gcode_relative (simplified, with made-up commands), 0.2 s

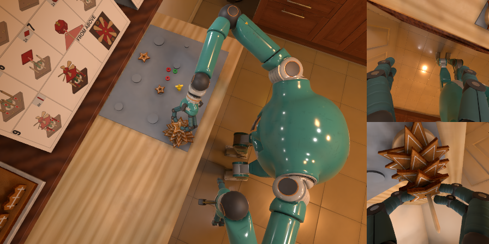R 495 -3 126, 28 60 -75, -74 63 23, 36, tips 0 -32 131, 12 26 132, -12 18 129. L 325 296 229, 1 1 -100, 0 -100 -1, 126, tips 0 75 145, 12 -74 147, -12 -74 147. Base. Camera 468 273 1058, 1 -31 -95, -100 -10 2

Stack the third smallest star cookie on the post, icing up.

T1 G91 G1 X0.0 Y0.0 Z1.9 A0.0 B0.0 C0.0 S38.9
T1 M100 (thumb) 0.0 -3.3 3.5
T1 M100 (index) 0.0 5.1 0.6
T1 M100 (middle) 0.0 1.7 -0.1
